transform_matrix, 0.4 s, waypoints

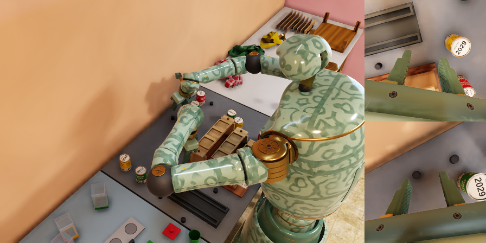R 662 -91 83, 37 -9 -92, -24 -97 0, 47. L 439 199 139, 7 13 -99, 89 -46 0, 46. Base. Camera -32 890 1142, 41 -59 -70, -82 -58 2
right matrix: 0.897 -0.242 0.370 0.662 -0.223 -0.970 -0.094 -0.091 0.381 0.002 -0.924 0.083; gripper: 0.047
left matrix: 0.452 0.890 0.068 0.439 0.880 -0.457 0.128 0.199 0.145 0.002 -0.989 0.139; gripper: 0.046
base: 0.000 0.000 0.000

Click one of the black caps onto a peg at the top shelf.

right matrix: 0.813 -0.388 0.434 0.680 -0.344 -0.922 -0.181 -0.072 0.470 -0.002 -0.882 0.066
left matrix: 0.544 0.833 0.101 0.444 0.819 -0.554 0.149 0.241 0.180 0.001 -0.984 0.108
